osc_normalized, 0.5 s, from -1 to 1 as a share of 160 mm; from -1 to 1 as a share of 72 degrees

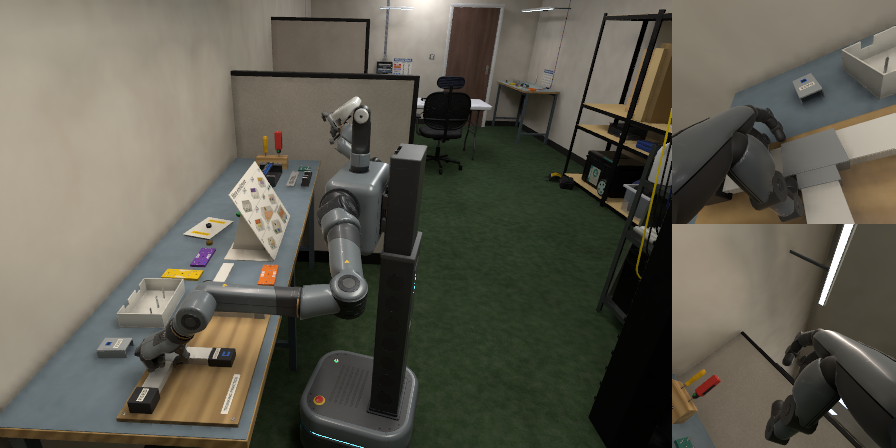R 371 -652 1195, 50 -72 -48, 48 -23 85, 31, tips 17 14 108, 27 79 110, 6 44 75, -13 40 67. L 377 647 852, 10 -19 -98, -88 -47 1, 32, tips 17 -13 109, 27 -79 111, 6 -44 68, -13 -42 60. Base. Camera -262 1305 1626, 26 -87 -42, -96 -29 2

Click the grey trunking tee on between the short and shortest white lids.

[0.000, 0.000, 0.000, 0.000, 0.000, 0.000, 0.36, 0.000, 0.000, 0.000, 0.000, 0.000, 0.000, 0.000, 0.000, 0.000, 0.000, 0.000, 0.000, 0.009, -0.130, 0.062, 0.020, 0.009, -0.027, 0.35, 0.000, 0.000, 0.000, 0.000, 0.000, 0.000, 0.000, 0.009, 0.026, 0.001, 0.009, 0.027, 0.000, 0.000, 0.000]
